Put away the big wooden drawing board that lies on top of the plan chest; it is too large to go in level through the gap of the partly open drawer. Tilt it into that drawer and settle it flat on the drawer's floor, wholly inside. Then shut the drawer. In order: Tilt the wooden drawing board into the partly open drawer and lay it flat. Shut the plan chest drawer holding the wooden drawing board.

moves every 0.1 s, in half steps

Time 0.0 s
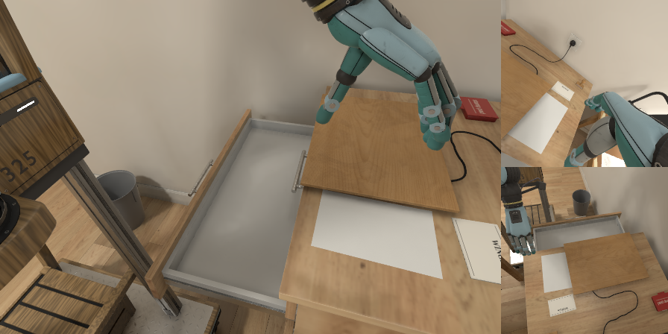C540 R534547324500600500596500471096t515488623i521606624m504606625r487607622l472604602e427448307

R498498501
R508510516500498500500
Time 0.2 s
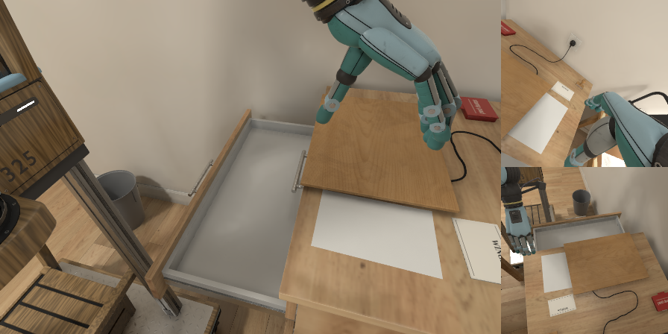C540 R534547324500600500596500471096t515488623i521606624m504606625r487607622l472604602e427448307

R524528542499496498500
R544548570499494498500
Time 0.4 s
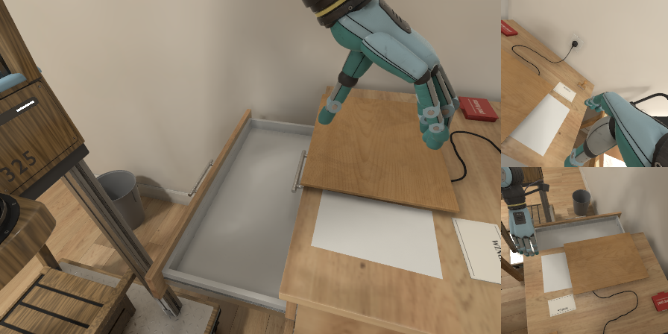C540 R537550327500600500596500473096t515488623i521606624m504606625r487607622l472604602e429449307

R558560590500492496500
R567570603500492496500
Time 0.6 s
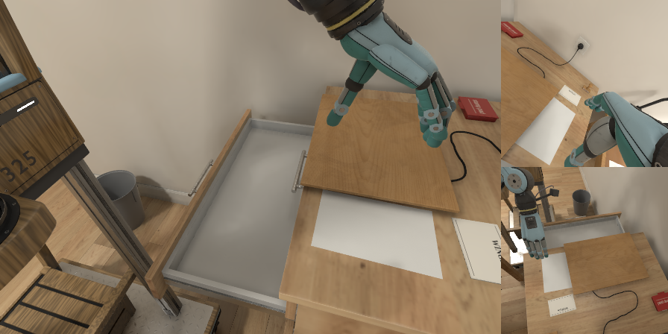C540 R542555335501600500597499475096t515488623i521606624m504606625r487607622l472604602e437452308

R572578614500490496500
R574582620500490496500
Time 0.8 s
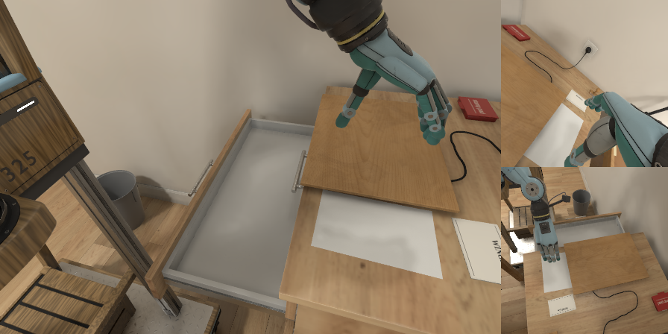C540 R548562344502600500597498477096t515488623i521606624m504606625r487607622l472604602e446456311

R578584622499488494500e612572564
R578584622499488494500e605578572
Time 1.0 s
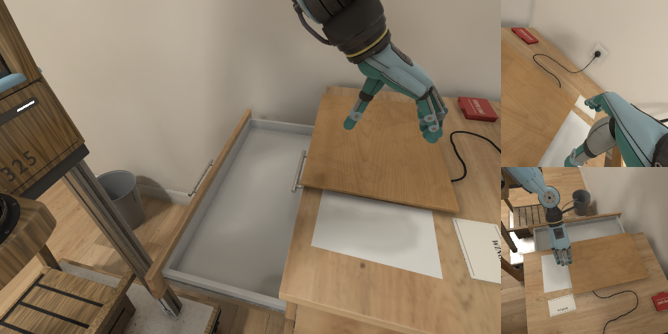C540 R555569354503600499598497481096t515488623i521606624m504606625r487607622l472604602e456461316

R578584622499488494500
R574580618499488494500
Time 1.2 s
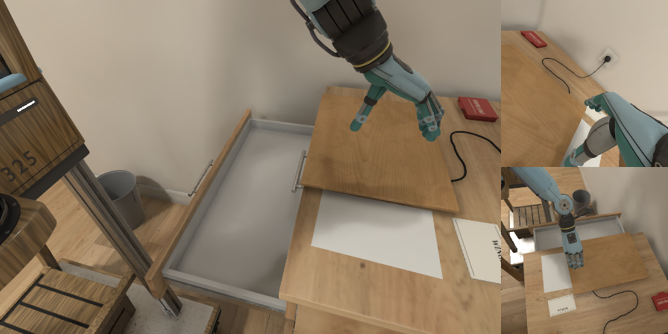C540 R561576365504600499599496484096t515488623i521606624m504606625r487607622l472604602e465468322

R571576612499488494500
R565572604499488494500
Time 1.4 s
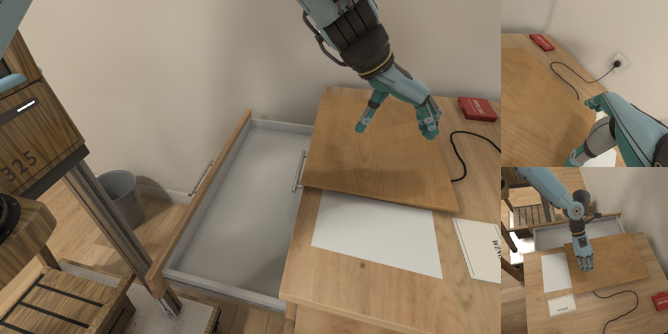C540 R567583374506600499599494488096t515488623i521606624m504606625r487607622l472604602e472476327

R561566597501488493500
R556558586501488493500
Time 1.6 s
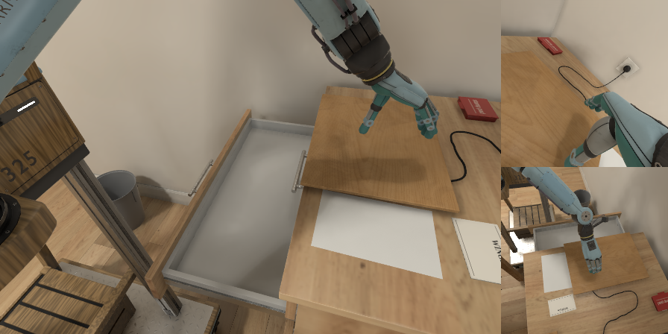C540 R573588382507600499599493491096t515488623i521606624m504606625r487607622l472604602e478483332

R549552576502490495500
R542544566500490496500
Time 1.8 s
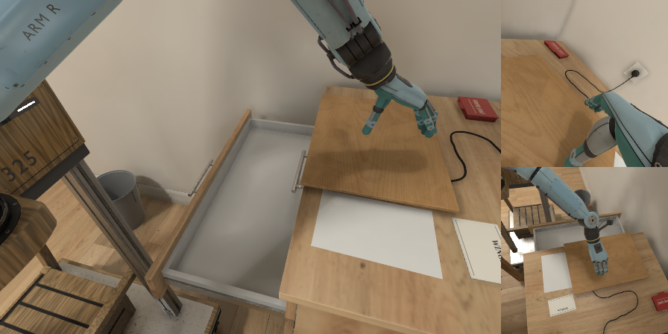C540 R577593388509600500599491494096t515488623i521606624m504606625r487607622l472604602e482490336

R535536556500492496500
R525524539
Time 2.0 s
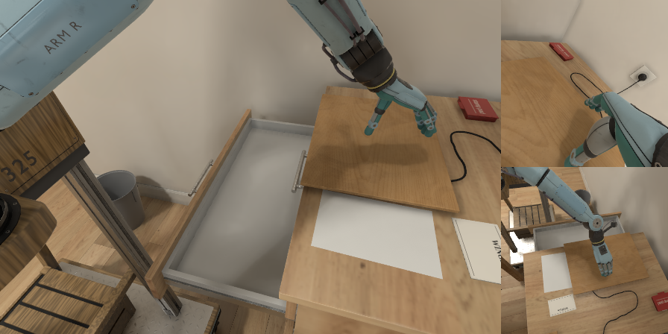C540 R580596393510600500599490496096t515488623i521606624m504606625r487607622l472604602e485495339

R513512523
hold
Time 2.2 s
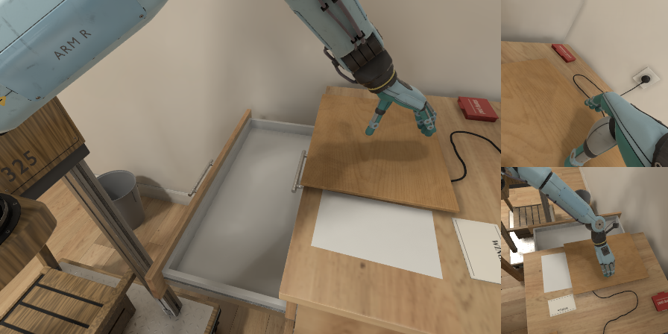C540 R581597395510599500599490497096t515488623i521606624m504606625r487607622l472604602e486498340

hold
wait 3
R496494497
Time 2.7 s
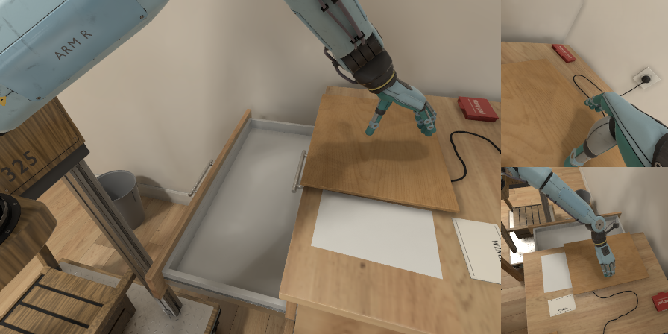C540 R581597395510599500599490497096t515488623i521606624m504606625r487607622l472604602e486499341

hold
R496494497
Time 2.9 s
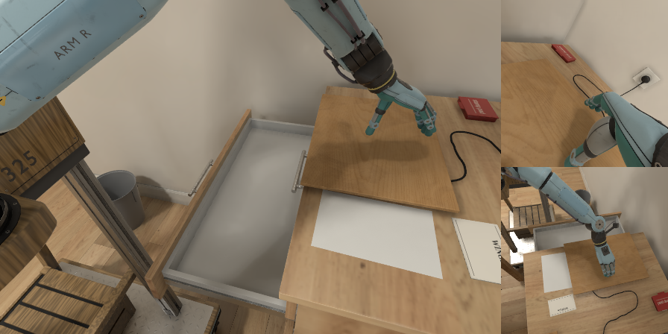C540 R581597395510599500599490497096t515488623i521606624m504606625r487607622l472604602e486498340

hold
hold
Rt501500500i500501500
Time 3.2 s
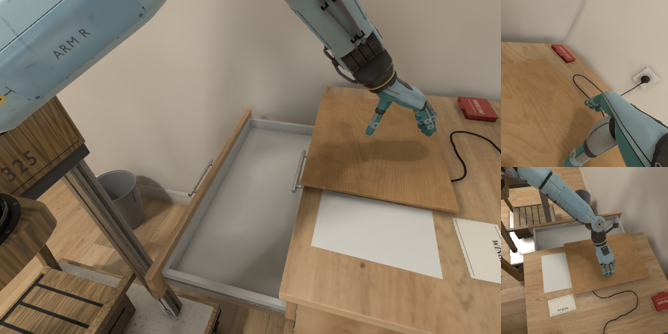C540 R581597395510599500599490497096t515488623i521606624m504606625r487607622l472604602e486498340

Rt520512503i501507497m500504500r500501500
Rt550542495i502517492m500514497r499509497l499502499
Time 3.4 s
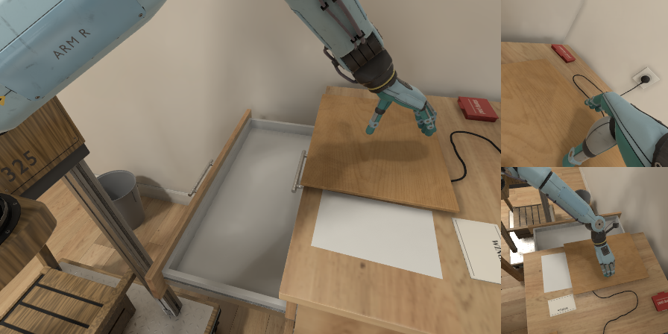C540 R581597395510599500599490497096t526493625i521608623m504608625r487607622l472604602e486498340

Rt559572477i504532479m500534488r498516493l495508495
Rt536589458i505530478m500534485r496530483l491514489
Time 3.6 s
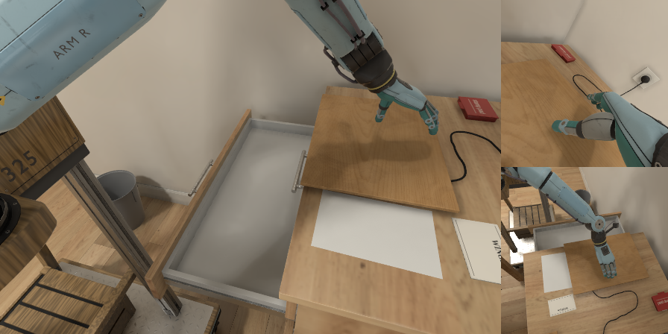C540 R581597395510599500599490497076t572537613i524627613m504630619r486618617l469608600e486498340

Rt496580455m501529482l490515486
Rt479550469r497520484l493510490
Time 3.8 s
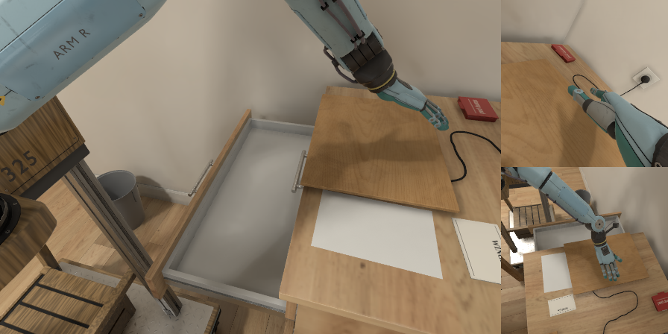C540 R581597395510599500599490497036t572591581i526637604m504647608r484637606l463618591e486498340

Rt479522488i501506494m500509492r498510490l497505494
Rt490506498m500504495l498503496
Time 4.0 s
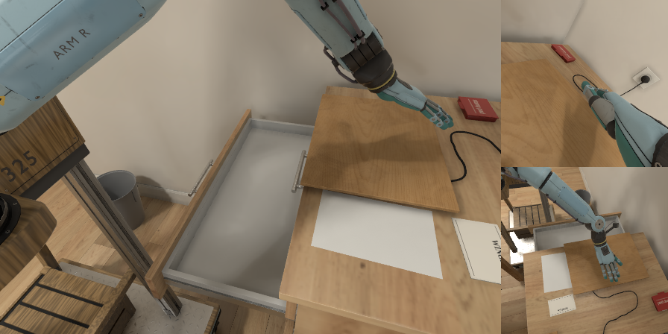C540 R581597395510599500599490497029t558602575i527639602m504653603r482644599l461620589e486498340

R500500500t496502500
R506510499i500503496m500502497
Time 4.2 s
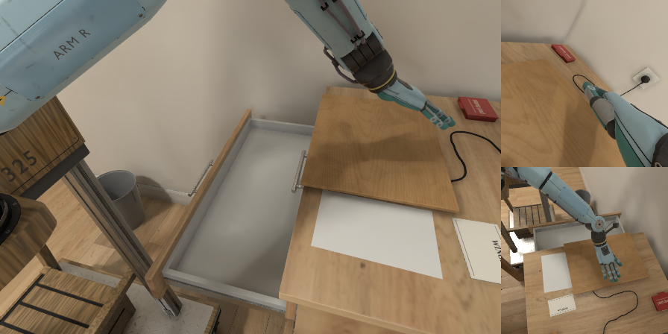C540 R581597395510599500599490497028t557603575i527642599m504651605r482645598l461620589e486498340

R520526500i500503496m500503497l499503497e512528512
R535546499t499501499m500503497
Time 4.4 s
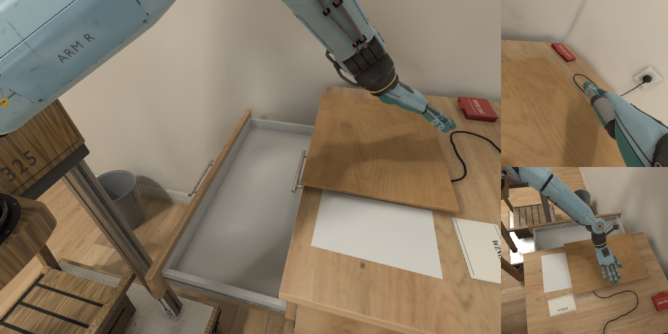C540 R583600395510599500599490497029t556603575i527642599m504653603r482645598l460621588e487500341

R544560499m500502498
R542566500i500503496m500501498l500502497
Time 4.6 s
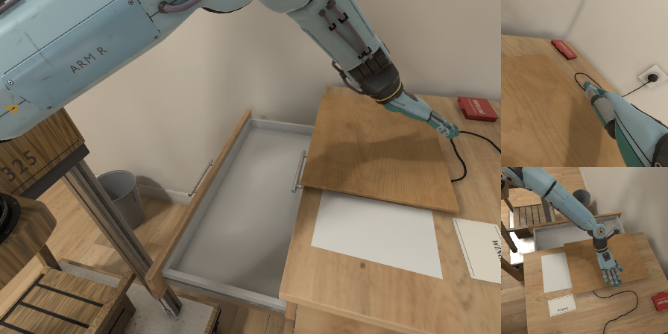C540 R587605395510600500599490497029t556604574i527642599m504654602r482645598l460622586e489505342

R535564499i500502497
R520554500m500500499l500500499
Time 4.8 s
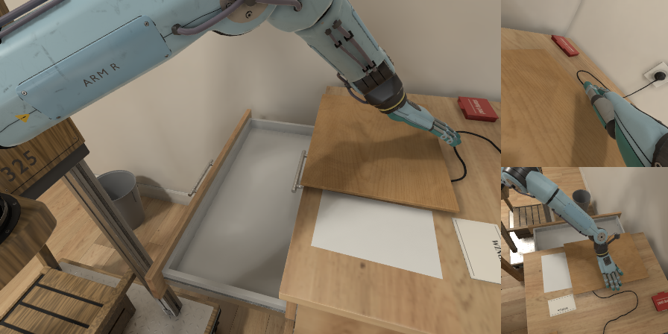C540 R590611395510600500599490497029t556604574i526642599m504654601r482645598l460623585e492511343

R503544501i501503496m500499501
R483528506
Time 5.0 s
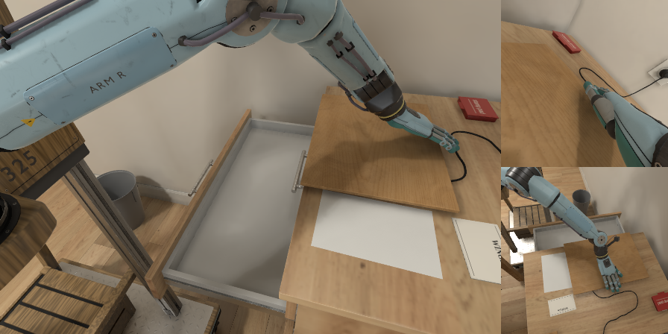C540 R590615395510600500599490497029t556604574i527642599m504654601r482645598l460623585e493515343

R467512509
R450502515i500500499
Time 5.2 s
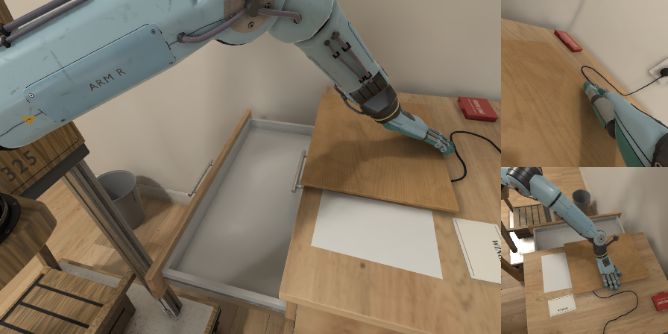C540 R588615395510599500599490497030t556604574i527645595m504653602r482645598l460623585e492514345

R436500519i500499500
R432502519i500499501
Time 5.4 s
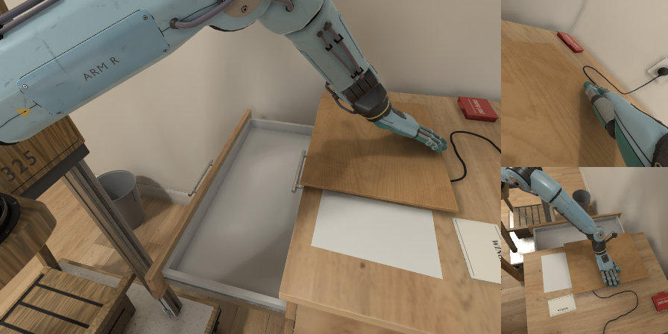C540 R583615397511599500599489497031t556604574i526644597m504656599r482646596l460623585e490511346

R433502518r501500500
R445504515e477474522
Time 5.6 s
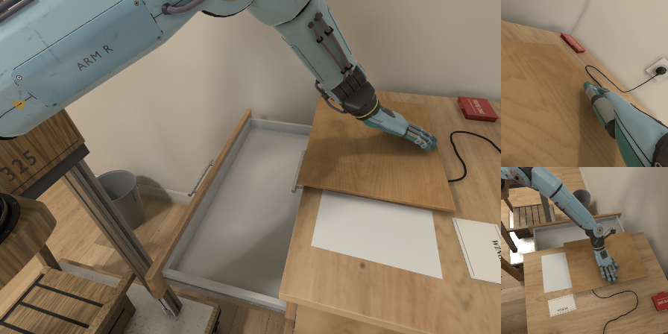C540 R578615399512599500599488497031t556604574i526644597m504656598r482646596l460623585e488508348

R459500511i501500499m501496505
R472492507i501500498r500499501
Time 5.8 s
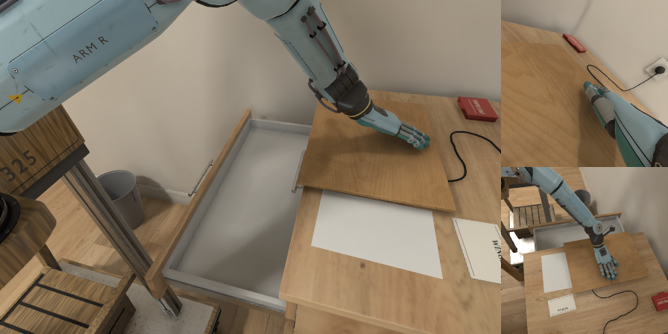C540 R575615400512599500599488497031t556604574i526643597m504656599r483646596l460623585e486506350

R481478502i501500498m501495506
R481458502i501501498m500495506
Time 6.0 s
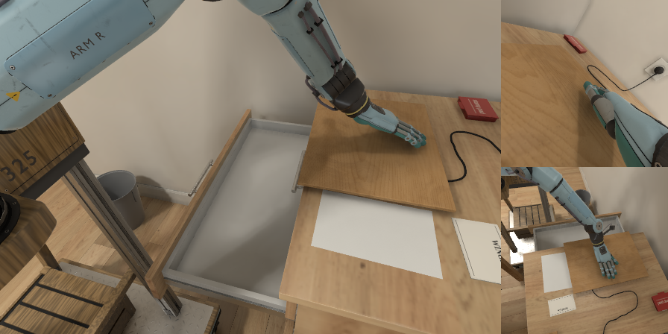C540 R574613400511599500599489497029t556604574i527642599m505653602r483645597l460623585e485504350

R473440504i501503496
R455424512i500503496m499500500
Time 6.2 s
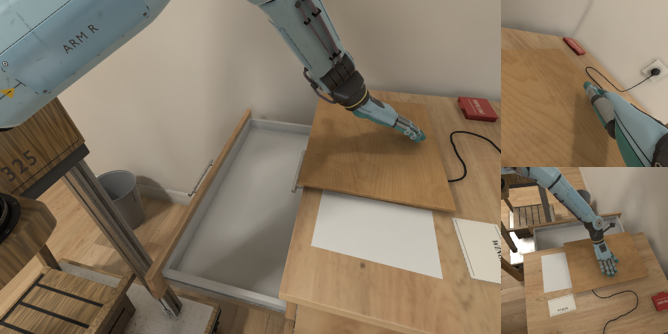C540 R572608400511599500599489497027t556604574i527642599m504651605r483645597l460623585e484501349

R440422517m500502498
R440432517i500502498m500502497
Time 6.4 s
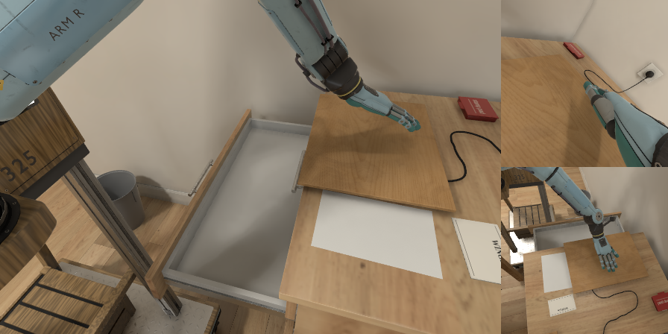C540 R567602402511599500599489497028t556604574i527642598m504652603r483645597l460623585e481495349

R451446512
R469468508m500501499
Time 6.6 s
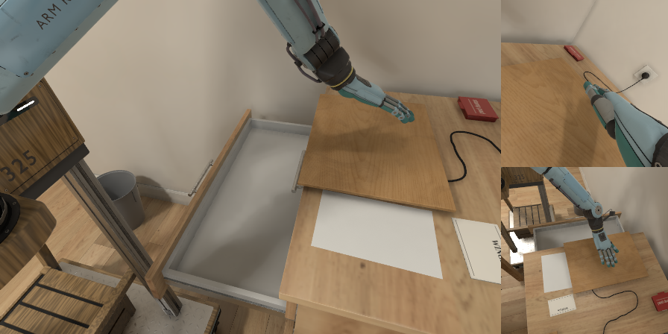C540 R563598403511599500599489497029t556604574i527644597m504653602r483645597l460623585e477491348

Ri500502497
R494494501
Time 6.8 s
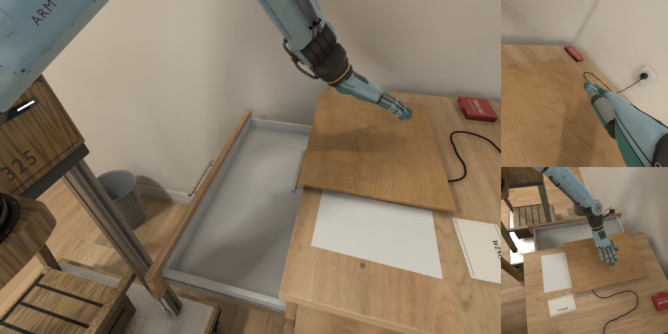C540 R562597403510599500599490497030t556604574i527645596m504654602r483645597l460623585e476489348

Ri500500499
Ri500499502
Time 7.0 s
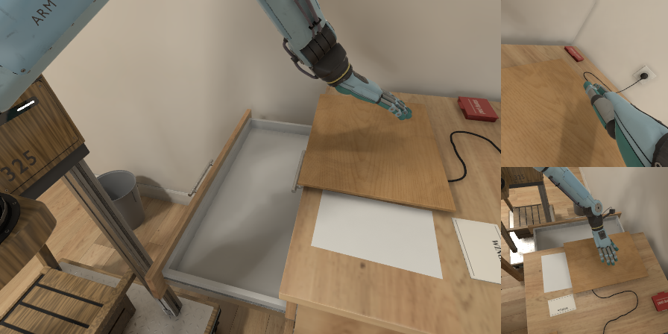C540 R562597403510599500599490497030t556604574i527645595m504654602r483645597l460623585e476489348

hold
Rt504497502i499497504m500499501
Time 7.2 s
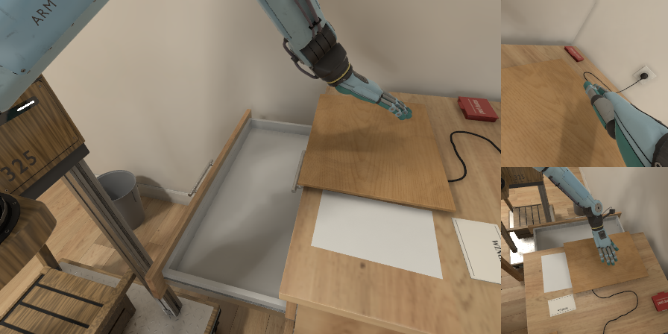C540 R562597403510599500599490497030t556604574i527644597m504654602r483645597l460623585e476489348

Rt520478513i498488512m500492507r500497503l500500501
Rt521449532i496480518m500480516r502488511l502498503
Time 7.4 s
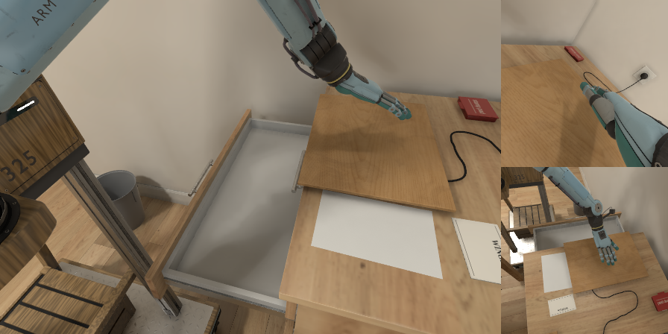C540 R562597403510599500599490497034t567594581i526637604m504649606r483643599l460623585e476489348

Rt497422545i496472521m500465520r503482515l506491510
Rt452408539i496474517m500465516r504475517l510485515
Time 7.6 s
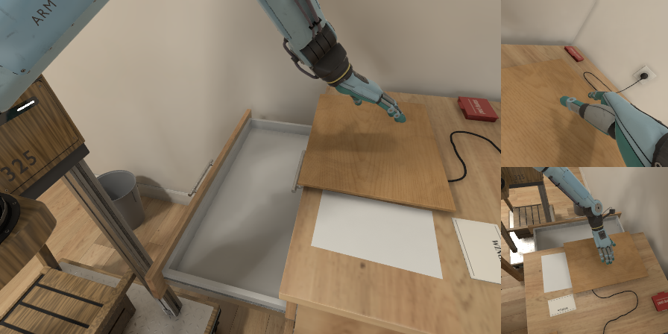C540 R562597403510599500599490497063t572546612i523621617m504627621r485631610l464618591e476489348

Rt444433522i498481510m500476508r503474514l509487512
Rt455458503m500486502r502480509l505493506
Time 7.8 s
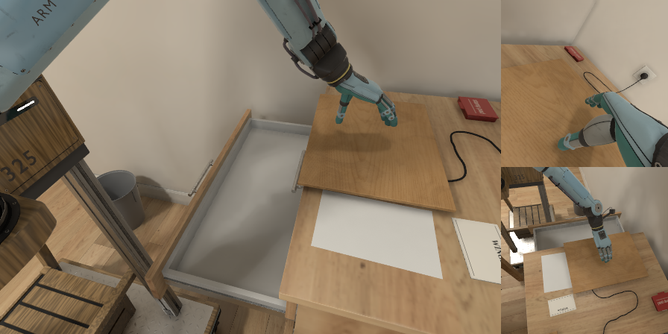C540 R562597403510599500599490497094t529500626i521608623m504611625r487614619l470609599e476489348

Rt480482497i500496502l502497502
Rt491491498l501496503
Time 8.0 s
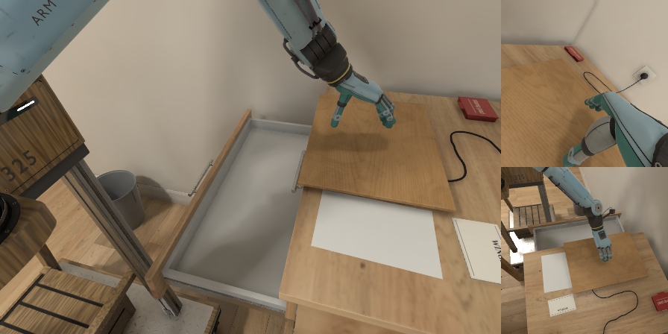C540 R562597403510599500599490497096t518490624i521606624m504607625r487608621l471607600e476489348

R493494499504504498500t496500500i500497501m500497500r500496500l502495503
R479488501513512498500t498505501i500499500m500499500r500496500
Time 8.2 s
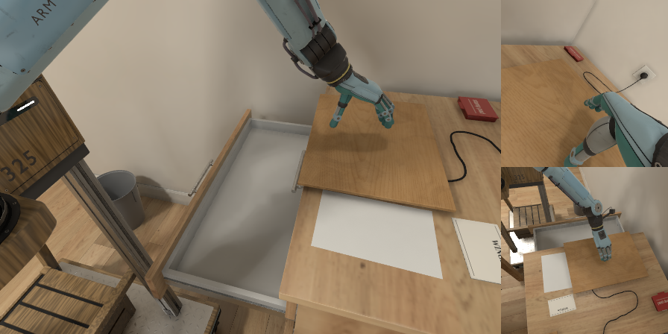C540 R561597403511599501599489496096t515489623i521603625m504605625r487605621l472604603e476489348

R462480505524522495500t499516504i499495502m500497501r500494500l501496503
R448474507533530495500t500503501i500499500m500498500r500498500l500501500
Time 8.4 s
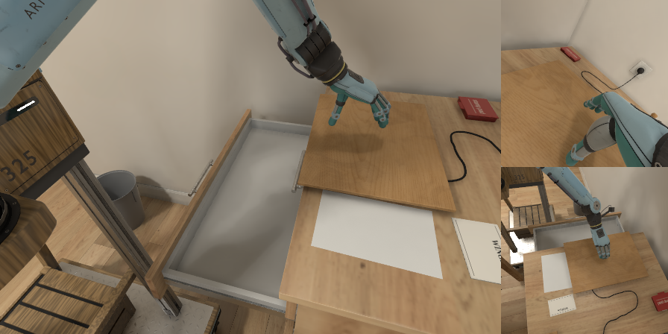C540 R558595404512599507599489488090t515497626i521600626m504604625r487602621l472602603e475487348

R439472507540536492500t500502500i500498500m500494500r500496500l500498501
R435472507545540492500i500497500r500494500l500496502
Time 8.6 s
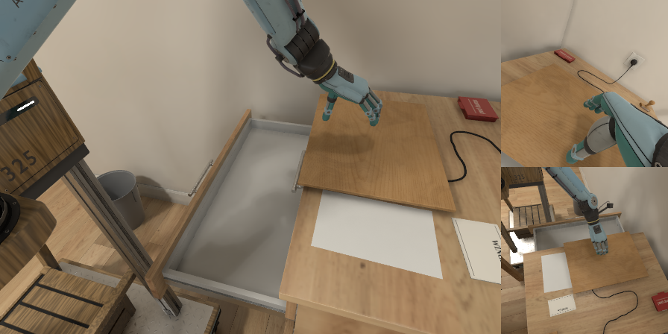C540 R554593405515597517597489477089t515496625i521600626m504601625r487601621l472601604e471483348

R432476506549546492500t500502499i500494500m500494500l500495503
R428480507554548492500i500497499m500495500r500494500l500494503
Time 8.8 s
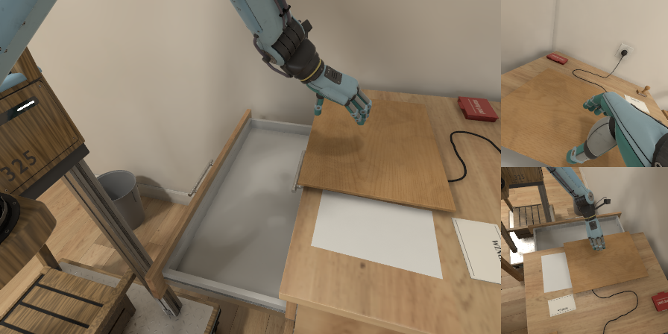C540 R548591406521594528593491463084t515498625i521595626m504598625r487596621l472598606e467480349

R428484507558552492500t500504499i500496499m500493500r500494500l500493503
R428490507560554491500t500506500i500497500m500491500r500494500l500496502
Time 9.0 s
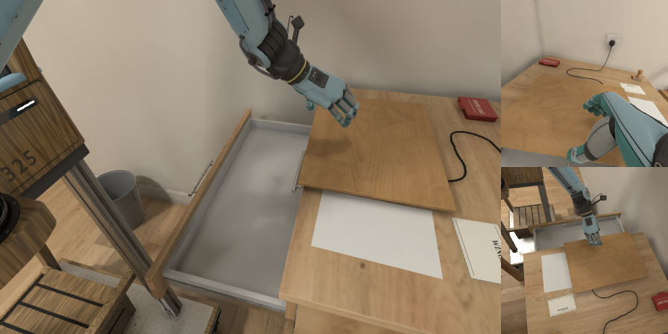C540 R543590407528587540586496449079t515500624i521594625m505594625r487593621l472593608e464477349

R429494509564558490500i500494500m500494500r500494500l500495502
R431502508566560489500t500505500i500494500m499495500r500494500l500495501
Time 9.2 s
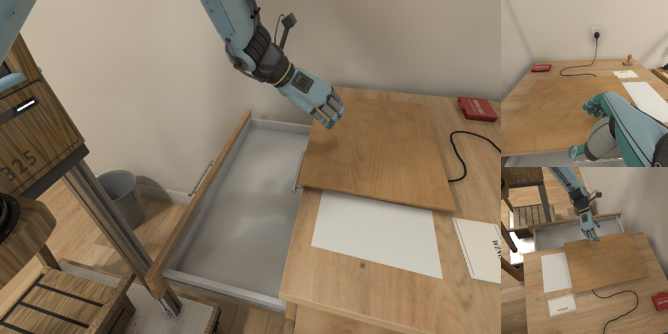C540 R537589409538578549576504436072t515503625i521590625m505589625r488589621l472591609e463476349

R434506509567560488500t500506500i500493500m499494500r500494500l500492501
R438514509568562490500t500509500i500495500m500491500r500495500l500496500
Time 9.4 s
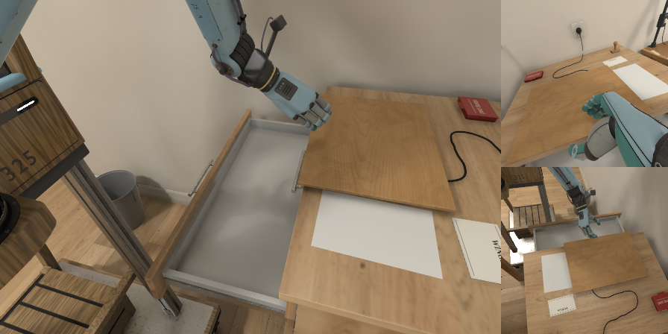C540 R533590409549567556565515425064t515507624i521586625m504586625r488585621l472585610e462476351

R443518510570562489500t500510500i500493500m500494500r500493500l500496500
R449524509570564489500t500510500i500492500m500495500l500496500e508534540
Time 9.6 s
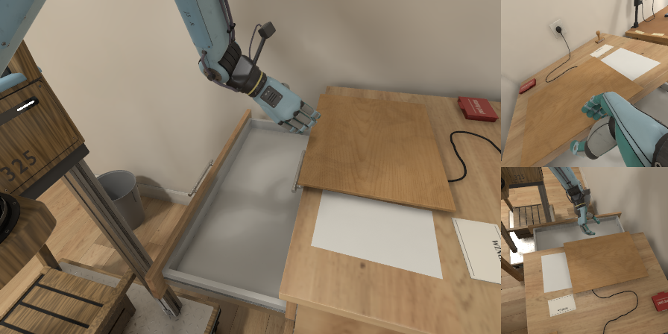C540 R528591410561554558551529419054t515513625i521583625m504581625r488582621l472584609e463478353

R453528509572564488500t500509500i500490500m500494500r500494500l500493500e511540546
R460532508572564488500t500504500i500493500r500495500l500496500
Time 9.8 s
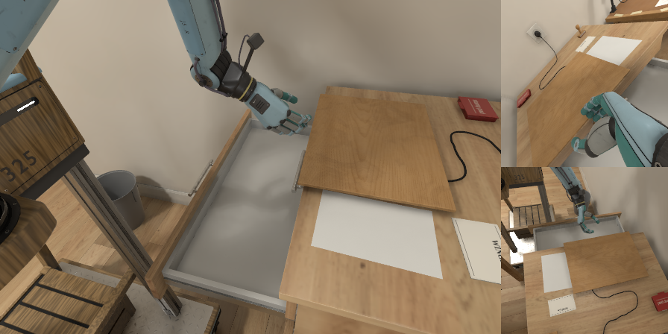C540 R525593411573540555537544418044t515518625i521576625m504578625r488578621l472579609e463481357

R466534507572564488500t500503500i500495500m500494500r500494500l500495500
R472536507570562489500t500503500i500495500m500495500r500492500l500496500
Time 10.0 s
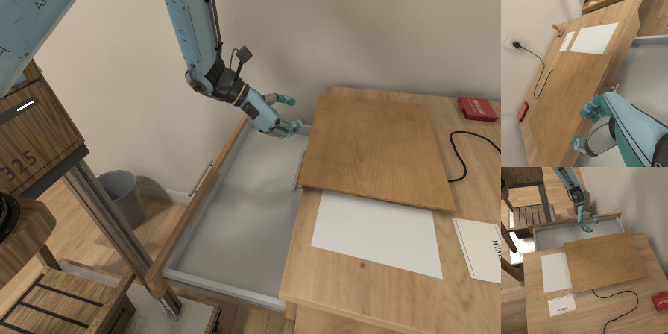C540 R523595411584527547525559423040t515519625i521574625m504575625r488575621l472577609e465485361

R478538506568562490500t500506500i500495500m500495500r500495500l500494500
R484538508566560491500t500504500i500495500m500495500r500496500
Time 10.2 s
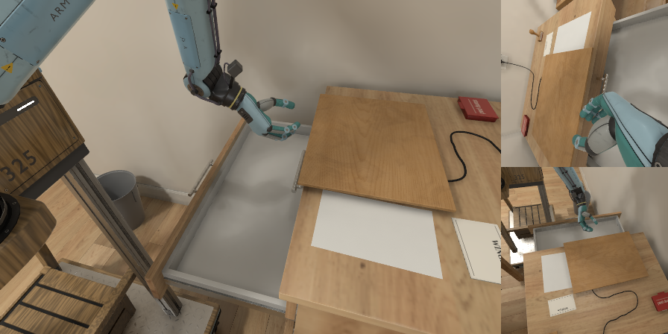C540 R522598412592516536514573433034t515522625i521570625m504572625r488571621l472574609e467490364

R490536507566558489500t500504500i500495500m500495500r500496500l500495500
R496534506564556490500t500505500i500496500m500495500r500496500l500495500
